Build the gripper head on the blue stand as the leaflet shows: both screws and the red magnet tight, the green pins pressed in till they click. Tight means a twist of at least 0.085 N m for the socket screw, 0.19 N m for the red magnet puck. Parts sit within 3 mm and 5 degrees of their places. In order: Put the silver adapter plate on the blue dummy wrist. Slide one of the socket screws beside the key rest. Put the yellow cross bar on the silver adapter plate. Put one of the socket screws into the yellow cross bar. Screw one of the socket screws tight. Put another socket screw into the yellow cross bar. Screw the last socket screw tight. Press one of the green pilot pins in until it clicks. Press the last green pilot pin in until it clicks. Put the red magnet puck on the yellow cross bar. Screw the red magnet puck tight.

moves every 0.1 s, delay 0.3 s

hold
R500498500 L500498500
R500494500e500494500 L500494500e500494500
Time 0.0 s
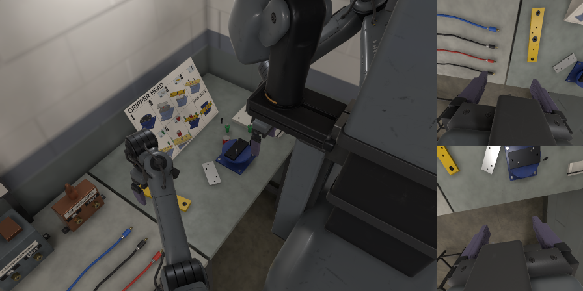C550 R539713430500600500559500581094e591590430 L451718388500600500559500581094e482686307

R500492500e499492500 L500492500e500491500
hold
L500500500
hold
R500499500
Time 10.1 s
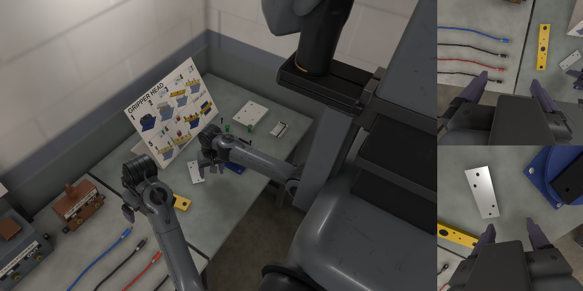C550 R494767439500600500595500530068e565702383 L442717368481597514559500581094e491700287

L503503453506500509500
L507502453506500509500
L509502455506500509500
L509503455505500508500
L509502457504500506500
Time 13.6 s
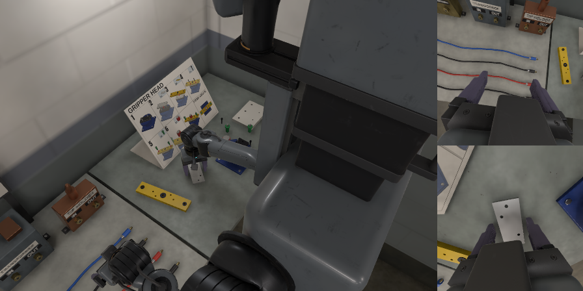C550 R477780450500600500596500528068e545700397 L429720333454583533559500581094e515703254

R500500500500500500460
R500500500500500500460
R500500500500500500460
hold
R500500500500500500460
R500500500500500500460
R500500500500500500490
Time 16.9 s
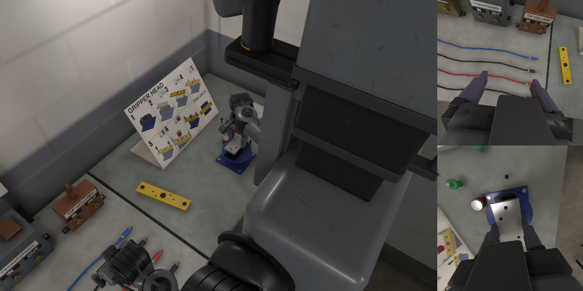C550 R521755469500600500581500441049e567706393 L429720332454583533559500581094e515703255

R499502501
R499504501
R500505501
R500505500
R500505500
R500505500
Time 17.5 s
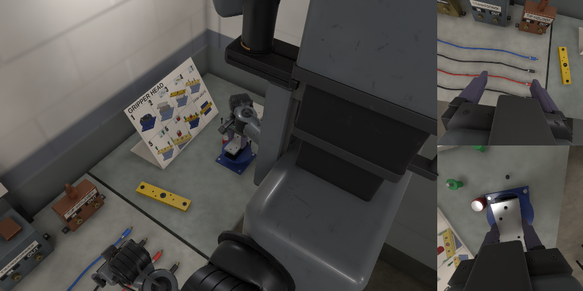C550 R520756470500600500581500441049e567705393 L429720333454583533559500581094e515703255

R500505500
R500505500
R500505500
R500504501
R500504501
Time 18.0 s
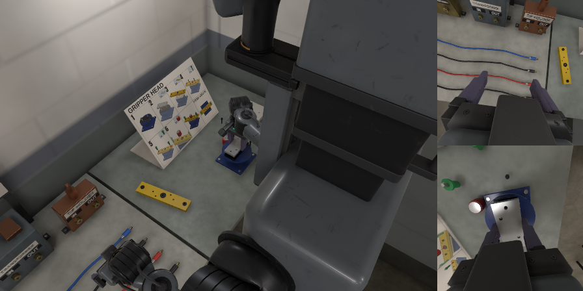C550 R520760469500600500581500441049e566706393 L429720332454583533559500581094e515703255

R500505500
R500505500
R500505500
hold
hold
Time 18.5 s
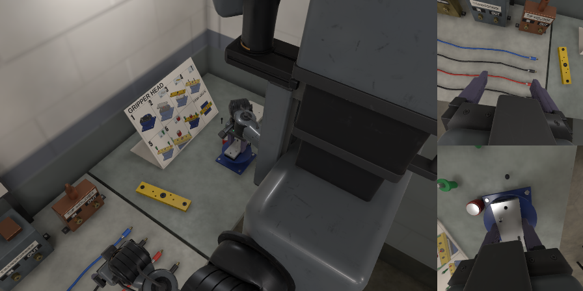C550 R520763470500600500581500441049e565706392 L429720332454583533559500581094e515703255

hold
R500500500500500500500
hold
hold
hold
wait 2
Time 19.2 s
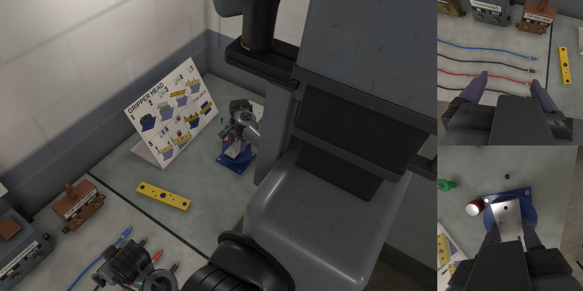C550 R520763470500600500581500441049e565706392 L429720332454583533559500581094e515703255

hold
hold
R500500500500500500515
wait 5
R500498500
R500492500
R502485502
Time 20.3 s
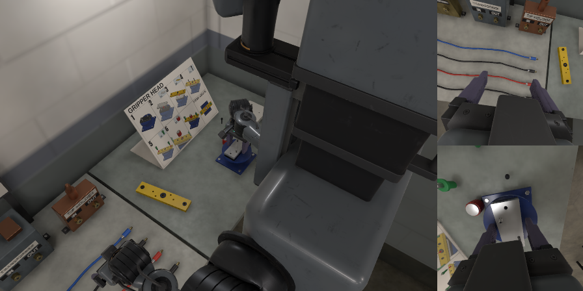C550 R520763470500600500581500441064e565706392 L429720333454583533559500581094e515703255

R510480510
R518480519
R524491526
R526504529
R525516527
